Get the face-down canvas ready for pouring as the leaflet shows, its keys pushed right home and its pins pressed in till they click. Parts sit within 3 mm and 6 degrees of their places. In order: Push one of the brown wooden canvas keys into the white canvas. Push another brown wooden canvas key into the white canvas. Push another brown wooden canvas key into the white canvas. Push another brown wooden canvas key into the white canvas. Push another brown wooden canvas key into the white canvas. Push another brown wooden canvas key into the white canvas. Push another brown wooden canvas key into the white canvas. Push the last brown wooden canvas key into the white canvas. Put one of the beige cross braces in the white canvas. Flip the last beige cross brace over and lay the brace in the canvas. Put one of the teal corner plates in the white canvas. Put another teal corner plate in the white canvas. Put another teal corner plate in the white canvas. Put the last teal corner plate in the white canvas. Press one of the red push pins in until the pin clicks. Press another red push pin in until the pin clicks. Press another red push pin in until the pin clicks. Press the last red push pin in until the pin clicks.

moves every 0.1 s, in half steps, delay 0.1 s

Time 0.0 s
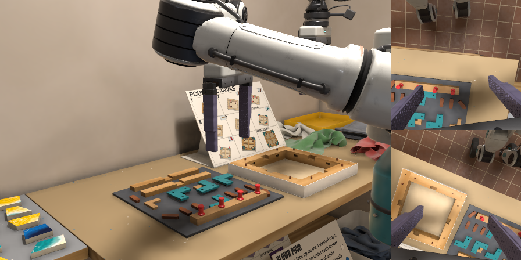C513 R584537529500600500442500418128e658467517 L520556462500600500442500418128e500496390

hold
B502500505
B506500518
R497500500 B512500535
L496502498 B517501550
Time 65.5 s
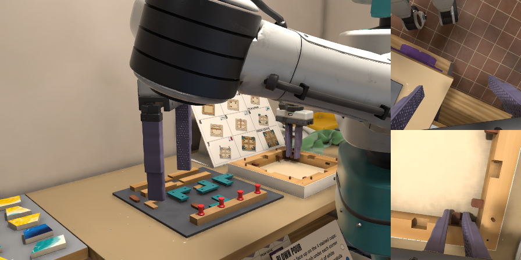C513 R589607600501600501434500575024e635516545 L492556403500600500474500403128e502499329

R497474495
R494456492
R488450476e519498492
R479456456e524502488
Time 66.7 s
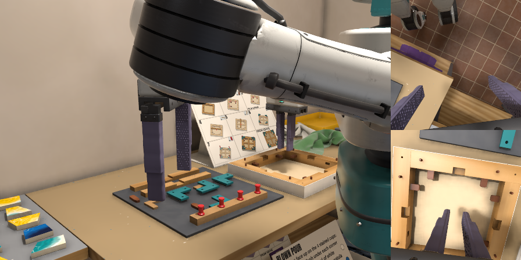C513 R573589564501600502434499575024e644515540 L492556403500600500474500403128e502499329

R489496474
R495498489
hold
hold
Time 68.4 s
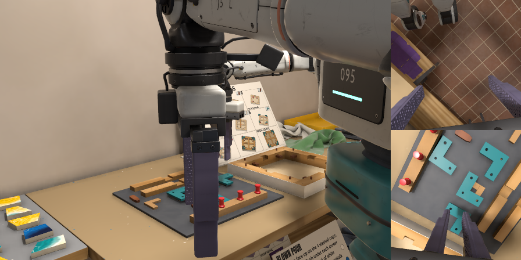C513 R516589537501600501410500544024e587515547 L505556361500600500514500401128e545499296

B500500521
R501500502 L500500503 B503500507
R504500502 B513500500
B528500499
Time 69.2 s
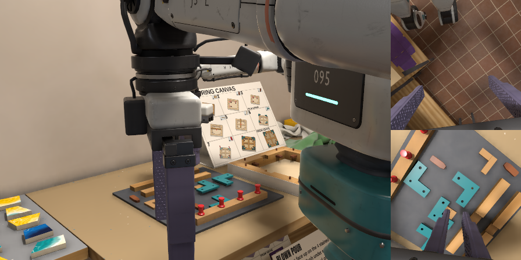C513 R493589530501600501408500539024e566515544 L491556353500600500519500402128e532499291

B500500490
B497500476
L500500503 B498500461
R498502501 L497500502 B500500449
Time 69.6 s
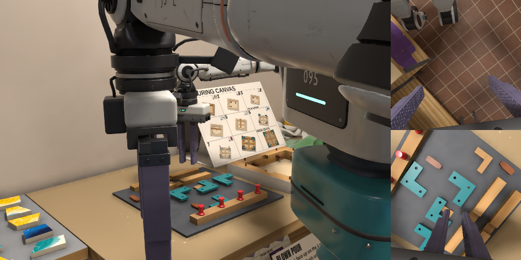C513 R499589534501600501410500543024e575515544 L488556358500600500514500401128e525499295

R501500502 B500500440
B500500433
R503500500 L500500503 B500500428
B501500428
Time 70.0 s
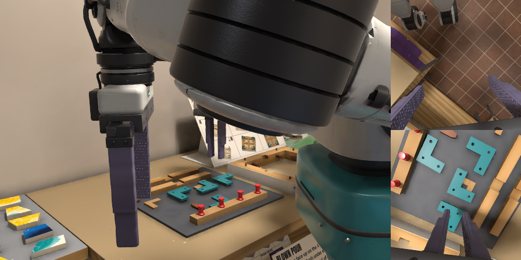C513 R524589547501600501420500559024e602515543 L480556377500600500496500400128e503499309

B501500431
B500500437
L500500497 B500500446
B500500458
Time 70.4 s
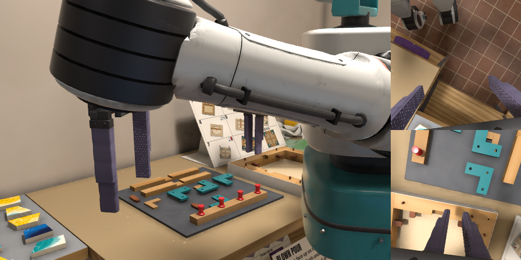C513 R553589557501600501433500574024e628515537 L475556398500600500475500403128e485499327

R497500500 B500500472
L499500498 B500500486
R496500501
hold
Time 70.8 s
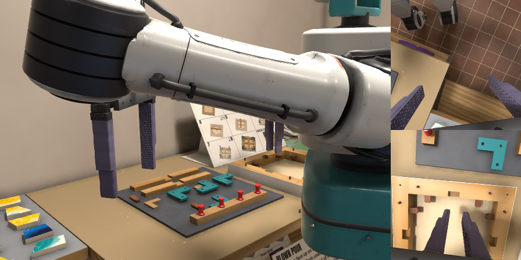C513 R564589558501600501439500579024e634515534 L475556406500600500468500405128e481499332

hold
hold
R488500496500506500500
R471502491500512500500
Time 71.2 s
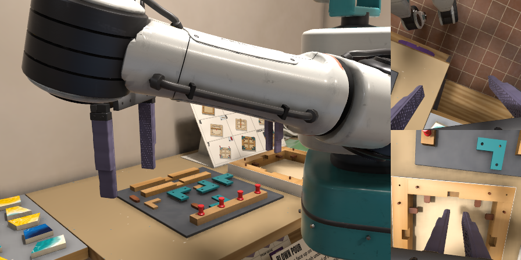C513 R563589558501600501439500579024e633515535 L475556406500600500469500405128e481499332

R450504481500520500500
R433506474500528500500
R422506472500534500500
R416506471500536500500
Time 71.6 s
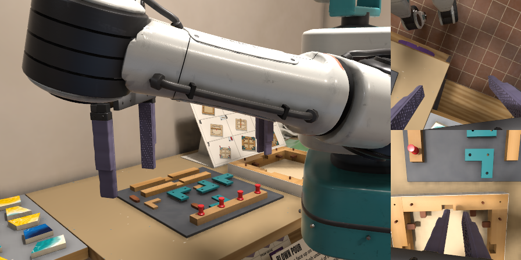C513 R551590554501600501454500589024e622517541 L475556406500600500469500405128e481499332

R415506470501536502500
R415506470501536502500
R416504471501536502500
R416504471501536502500
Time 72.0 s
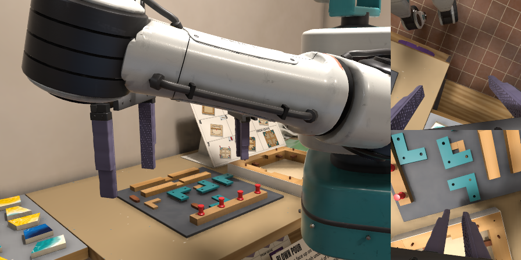C513 R533591547502600501480500598024e604519547 L475556406500600500469500405128e481499332

R415506470501536502500
R415506470500536503500
R416506471500536503500e417506500
R416506471500536500500e413502495
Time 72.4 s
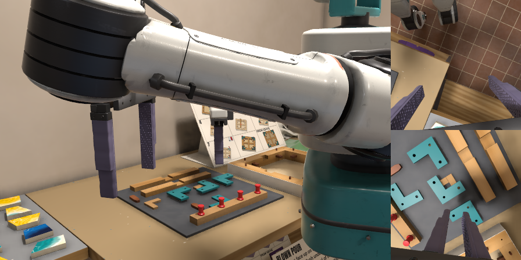C513 R514592541501600500507500600024e586522548 L475556406500600500468500405128e481499332

R413504471501536502500
R415506470501536502500
R416506471501536502500
R416506471501534502500
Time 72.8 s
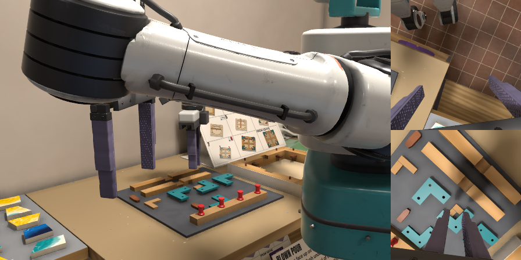C513 R496594534502600500534499594024e566524545 L475556406500600500469500405128e481499332

R415506470500534503500
R415506470500536503500
R415506470501536502500
R415506470501536502500
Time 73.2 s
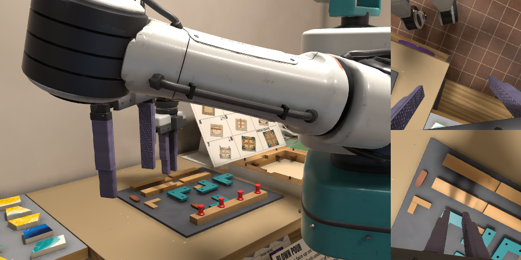C513 R477595527501600499558500581024e548525536 L475556406500600500469500405128e481499332

R416506471501536502500
R420508473502534503500
R433520478502528503500
R450530484501520502500
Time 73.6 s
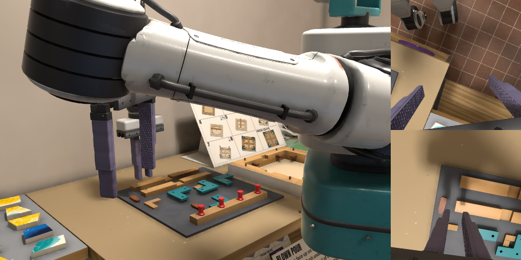C513 R459597521501600499577500563024e533526523 L475556406500600500468500405128e481499332

R473534492501510502500
R489528498
R498516501501500502500
hold
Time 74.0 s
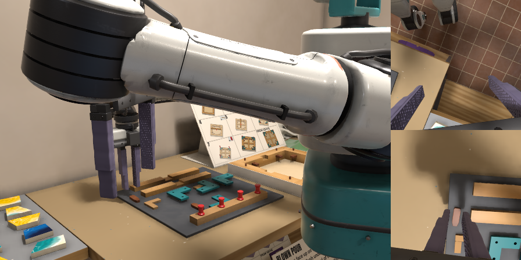C513 R454603519500600500582500558024e529529518 L475556406500600500468500405128e481499332

hold
hold
R500508503
R502518503
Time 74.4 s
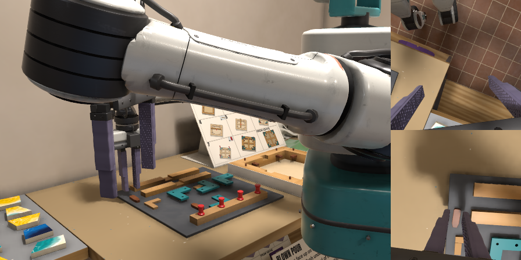C513 R454604519500600500582500558024e529529518 L475556406500600500468500405128e481499332

R502528503
R502530503
R501524502
R500516500
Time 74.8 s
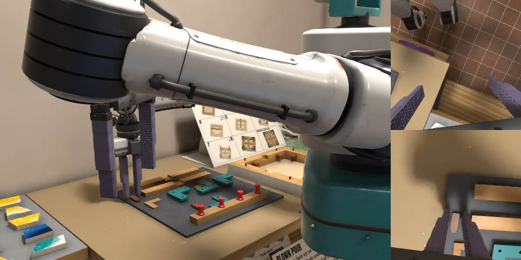C513 R455610520500600500582500558024e529532517 L475556406500600500469500405128e481499332

hold
hold
R500500500500500500476
hold
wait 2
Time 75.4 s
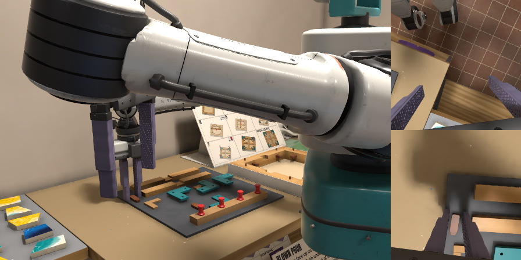C513 R455611520500600500582500558024e529532517 L475556406500600500469500405128e481499332

hold
hold
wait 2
R500486500
R501472502
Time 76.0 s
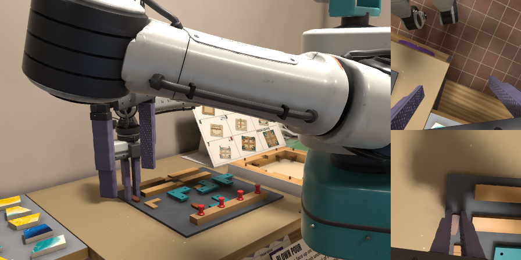C513 R455610520500600500582500558015e529532517 L475556406500600500469500405128e481499332

R504452502
R510440503
R529446509
R553464516498498497500
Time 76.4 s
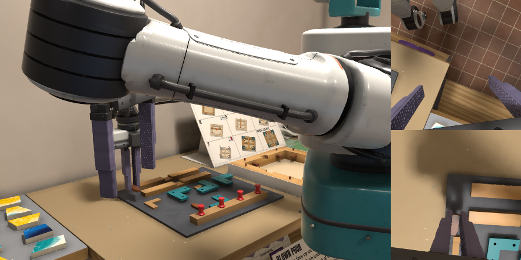C513 R456600520500600500581500558015e533527523 L475556406500600500468500405128e481499332

R576482525495498496500
R591494529495498496500
R600502530495498496500
R600502530
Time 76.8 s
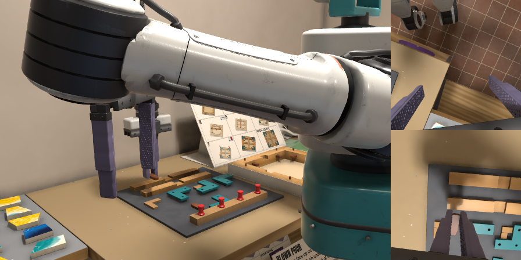C513 R473596526501600498581500559015e550526537 L475556406500600500468500405128e481499332

R597500530497498495500
R597502530495498493500
R598502531494498495500
R598502531e589484525
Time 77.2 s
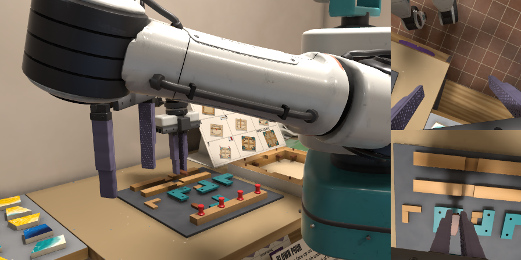C513 R494596533503600496580500560015e569526545 L475556406500600500469500405128e481499332

R598500531497498495500
R597500530497498495500
R597500530495498496500
R595500531495498496500
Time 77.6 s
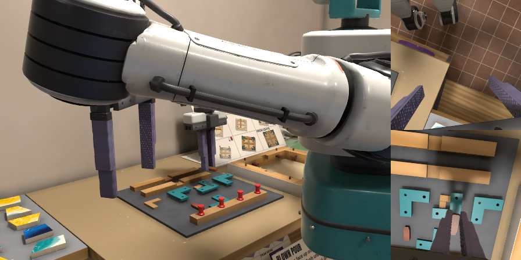C513 R516596539505600493579500561015e589523548 L475556406500600500469500405128e481499332

R595500531
R597500530498498497500
R598500531497498495500
R595500531495498496500
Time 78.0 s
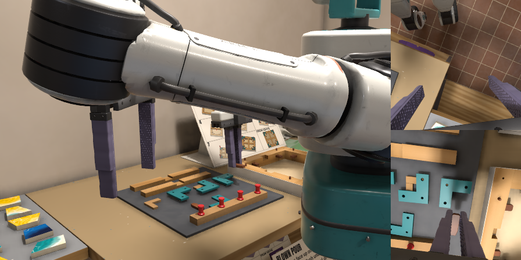C513 R537596546507599491578500562015e608520546 L475556406500600500468500405128e481499332

R595500531495498496500
R597500530
R595500531498498497500
R595500531497498495500
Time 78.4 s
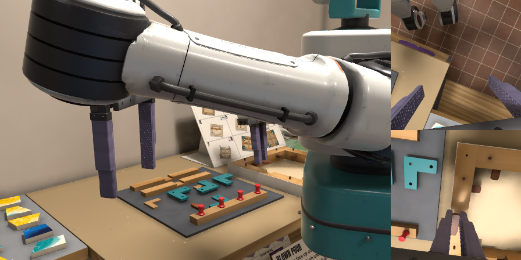C513 R558596553509599488577500563015e625516540 L475556406500600500469500405128e481499332

R598500531497498495500
R598500531498498497500
R597500530498498497500
R595500531496498498500e541492468
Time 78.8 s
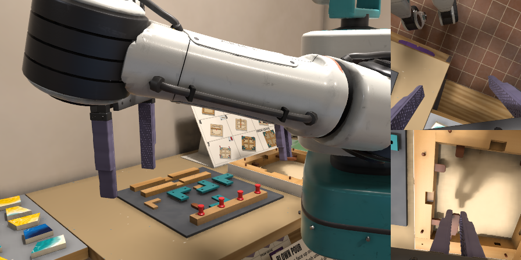C513 R579596560512598486576500565015e636511533 L475556406500600500469500405128e481499332

R595500531496498498500e537494469
R592502530498498497500e527494476
R579512525498500497500
R558522520498500497500
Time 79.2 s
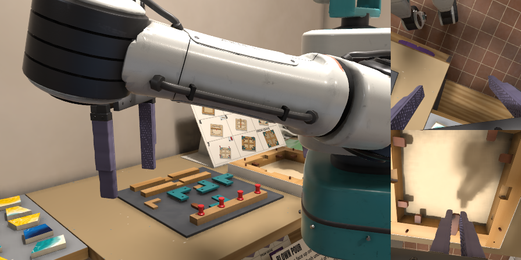C513 R599596567513598484575501566015e643510527 L475555406500600500468500405128e481499332

R534526510
R513522505
R504512502
R500504500
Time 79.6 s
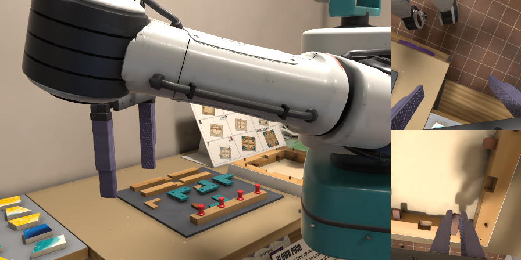C513 R606602569515597483575500566015e642510527 L475556406500600500469500405128e481499332

hold
hold
R499514498
R500526497
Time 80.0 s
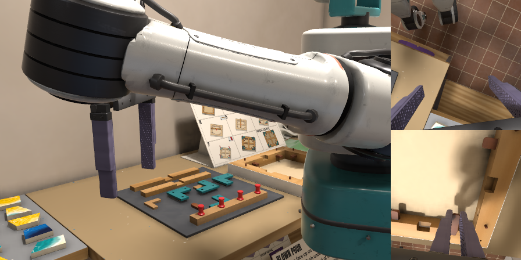C513 R606603568515597483575500566015e642510528 L475556406500600500469500405128e481499332

R502532499
R502528499502500499500
R504518495
R504508495
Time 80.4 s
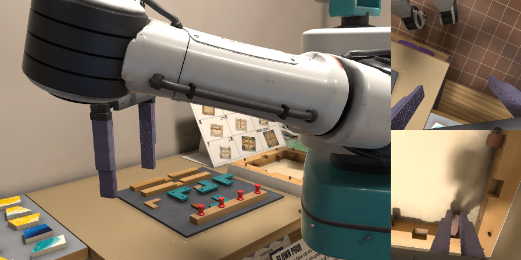C513 R606609568515597483575500566015e641511529 L475556406500600500468500405128e481499332

R504504495
R503504498500500500508
R502502499505500504500e514504488
R502498499511500509500
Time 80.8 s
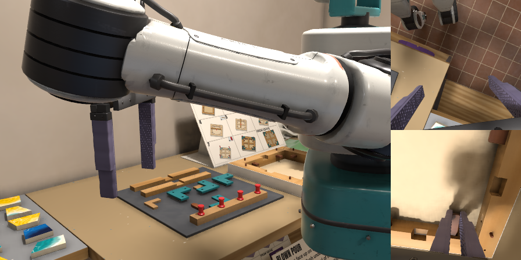C513 R606609567514598485575499566015e642511527 L475556406500600500469500405128e481499332

R502496499516500516500
R503494498520500518500
R505492494518500515500
R507494490510500510500
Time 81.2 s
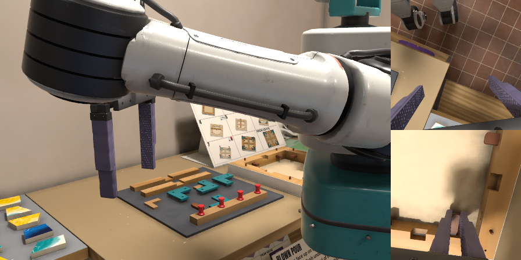C513 R607608567503600498575499566015e651509517 L475556406500600500469500405128e481499332

R509496489
R511498488501500502500
R511500488
R507500490
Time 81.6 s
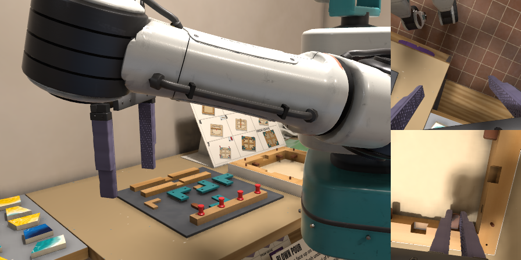C513 R609607564501600500575500566015e654508513 L475556406500600500469500405128e481499332

R504500495
hold
hold
R500500500500500500514
R500500500500500500509
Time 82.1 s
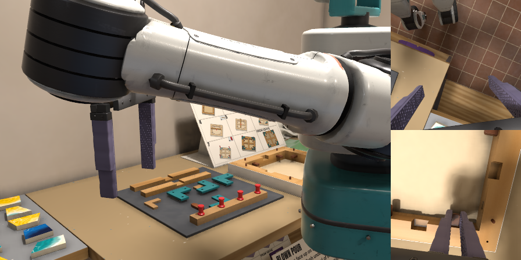C513 R610607564501600500575500566015e654508513 L475556406500600500468500405128e481499332

hold
hold
R498496501
R498486501e504504495
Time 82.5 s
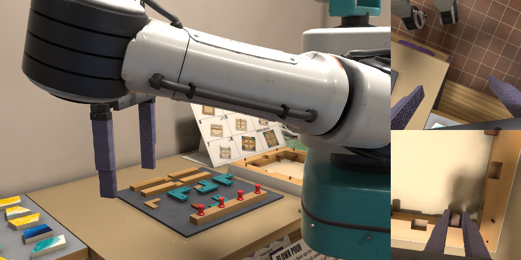C513 R610607564501600500575500566024e654508513 L475556406500600500468500405128e481499332

R496472501
R489454498
R472452485
R449466470
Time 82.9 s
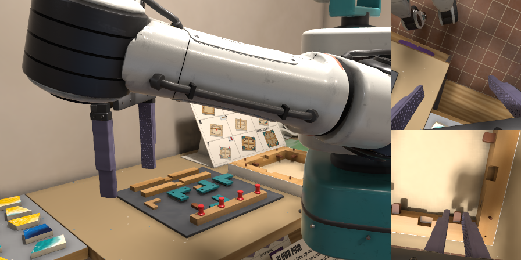C513 R607599562500600500575500566024e655506511 L475556406500600500469500405128e481499332

R428482458e488500518
R414494448e484508529
R409500444
R406500444
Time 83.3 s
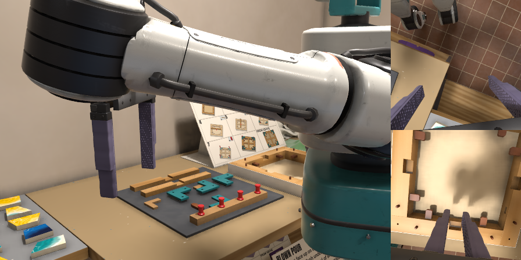C513 R589596552501600500575499566024e651506517 L475555406500600500468500405128e481498332

R405500442
R408500443
R408500443498502501500e445524558
R406500444e435530561
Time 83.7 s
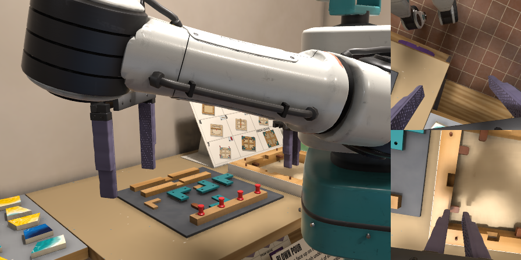C513 R569596539501600500576499565024e640509529 L475556406500600500469500405128e481499332

R406500444e423530561
R406502444
R406500444
R406500444501502502500
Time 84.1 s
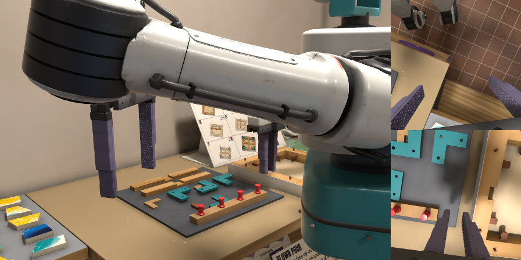C513 R548596526501600500576499565024e620516542 L475556406500600500469500405128e481499332

R406500444
R406500444
R408500443
R408500443
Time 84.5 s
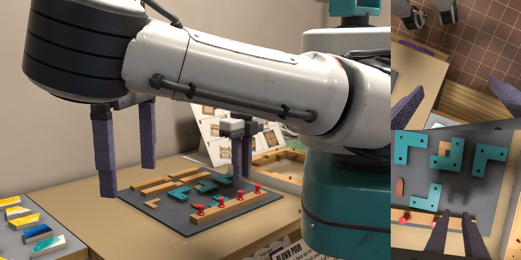C513 R528596514501600500576499564024e594523548 L475556406500600500468500405128e481499332

R406500444e382516495
R406502444e385512486
R418508450
R438522461498502501500
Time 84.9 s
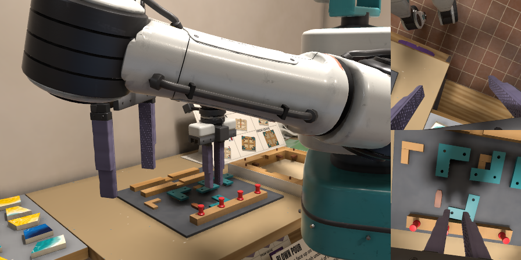C513 R509597502501600501576499564024e569527545 L475556406500600500469500405128e481499332

R460532474
R482532488
R496522498
hold
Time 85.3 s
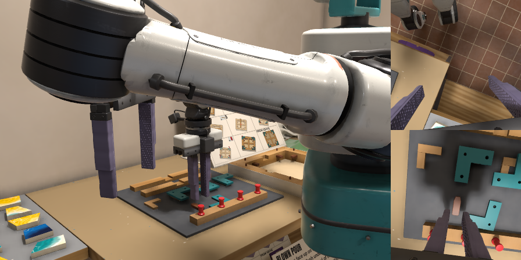C513 R503603498501600500577500564024e563530543 L475556406500600500468500405128e481499332

R498502501501500502500
R500500500
hold
R500504500
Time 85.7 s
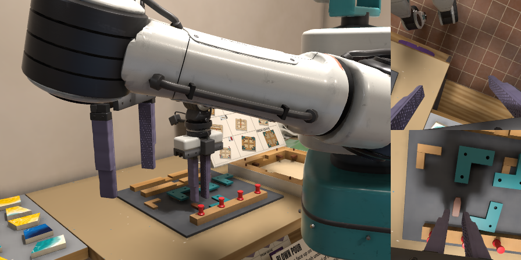C513 R503603498500600500577500564024e563530543 L475556406500600500468500405128e481499332

R500512497
R502520496500498500500
R500528497
R500530497
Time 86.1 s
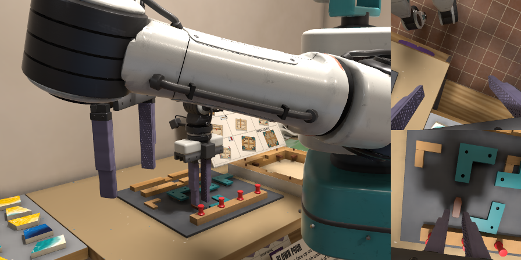C513 R504607498500600500577500564024e563532542 L475556406500600500469500405128e481499332

R500522497
R500510500
hold
hold
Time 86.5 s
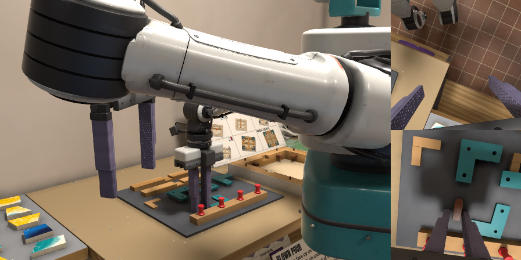C513 R504610498500600500577500564024e563533542 L475556406500600500469500405128e481499332

R500500500498500501476
hold
hold
hold
hold
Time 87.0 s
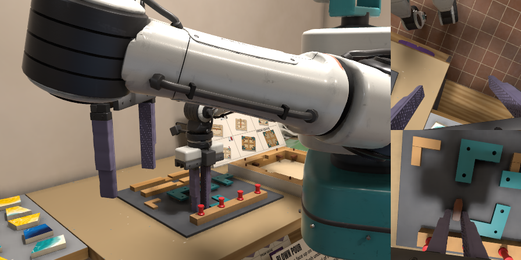C513 R504610498500600500577501564015e564533542 L475556406500600500469500405128e481499332

hold
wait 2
R500488500
R500472500
R504452502502502499500
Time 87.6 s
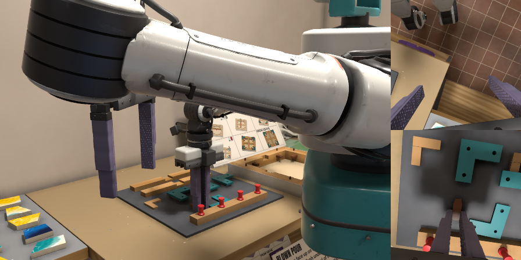C513 R504609498499600500576501564015e564532543 L475556406500600500469500405128e481499332

R510440507500504497500
R527448520500512497500
R546466534500520497500
R566482544503528498500
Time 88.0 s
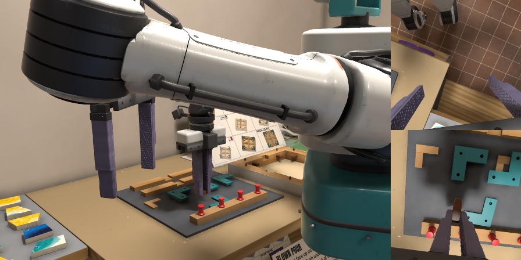C513 R508598501500600500581499559015e570528545 L475556406500600500468500405128e481499332

R577494553505534497500
R582500557504536495500
R583502559504536495500
R582500557505534497500
